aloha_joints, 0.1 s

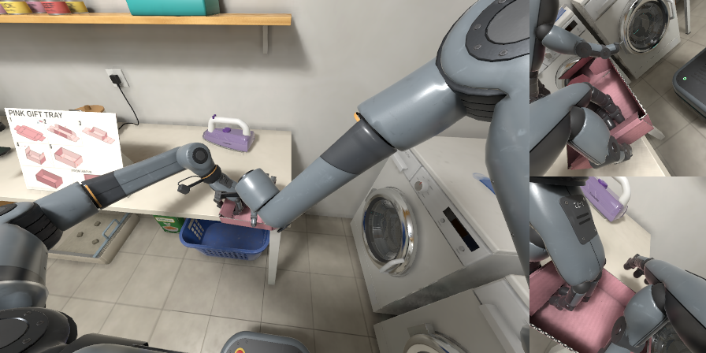R joints 126 25 -126 120 59 -50 137, 494 69 59, 2 1 -100, 100 -4 2, 96, tips 17 -37 106, 32 130 106, 6 131 107, -21 131 104. L joints 42 65 -49 93 -78 69 113, 489 171 20, 1 13 -99, 5 99 13, 30, tips 16 -22 124, 26 -69 124, 6 -69 124, -15 -69 121. Torso joints 578. Base. Camera 131 9 537, 71 8 -70, 11 -99 0
[0.726, 1.141, -0.861, 1.630, -1.363, 1.210, 1.970, 0.31, 0.016, -0.022, 0.124, 0.026, -0.069, 0.124, 0.006, -0.069, 0.124, -0.015, -0.069, 0.121, 2.200, 0.430, -2.199, 2.089, 1.038, -0.875, 2.385, 1.00, 0.017, -0.037, 0.106, 0.032, 0.130, 0.106, 0.006, 0.131, 0.107, -0.021, 0.131, 0.104, 0.578, 0.000, 0.000, 0.000]

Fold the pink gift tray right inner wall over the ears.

[0.723, 1.136, -0.870, 1.621, -1.376, 1.204, 1.966, 0.31, 0.017, -0.025, 0.124, 0.025, -0.071, 0.125, 0.006, -0.069, 0.124, -0.015, -0.068, 0.121, 2.154, 0.398, -2.216, 2.054, 1.007, -0.867, 2.404, 1.00, 0.017, -0.037, 0.106, 0.032, 0.129, 0.107, 0.006, 0.131, 0.107, -0.021, 0.131, 0.104, 0.578, 0.000, 0.000, 0.000]
